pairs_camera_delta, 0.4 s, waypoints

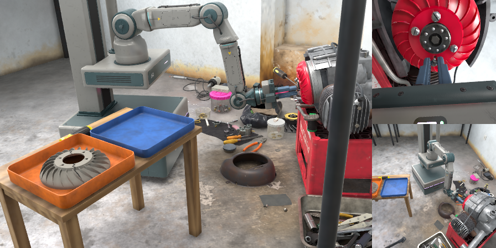R 432 -134 1578, 97 -15 -21, -23 -86 -45, 12. Base. Camera 952, -6 -91 -42

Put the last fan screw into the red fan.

position x=-4 y=+0 z=+1 rotation rx=+0.1 ry=+0.0 rz=+0.1 grip=-12 | base forward=+0 left=+0 turn_left=+0.0
